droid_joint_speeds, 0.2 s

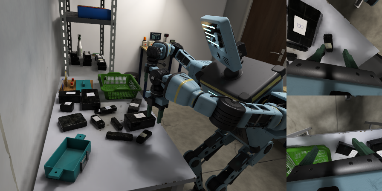R joints 37 106 12 124 -70 91 -145, 384 -416 899, 0 0 -100, 0 100 0, 110. L joints 134 2 -84 73 96 -98 88, 543 -43 877, 0 0 -100, -28 96 0, 59. Torso joints 254. Base. Camera 963 626 1343, -42 -81 -41, -90 42 11

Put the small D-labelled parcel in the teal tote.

[0.00, 0.00, 0.00, 0.00, 0.00, 0.00, 0.00, 0.00, -0.06, -0.23, -0.05, -0.48, -0.08, 0.05, 0.35, 0.47, 0.000, 0.000, 0.000, 0.00]
